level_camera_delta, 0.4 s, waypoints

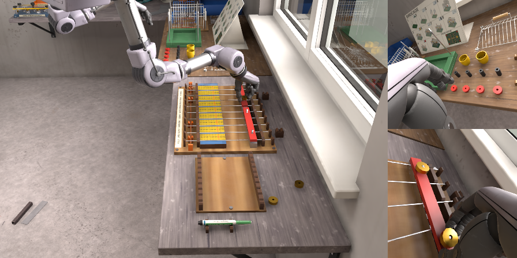R 195 694 1339, 0 100 -2, 74 1 68, 28, tips 15 25 124, 22 69 125, 5 68 125, -11 40 64, -27 38 58. L -282 553 1893, 0 100 0, -76 0 -64, 96, tips 15 12 123, 26 -105 124, 5 -106 125, -16 -106 122, -40 -102 103. Base. Camera 743, -1 53 85, 100 1 0

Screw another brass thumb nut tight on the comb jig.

R500499501502399501499t500500500i500499500m500500500r500500501l500500501 L500500500500500500500t500500500i500500500m500500500 B500500500
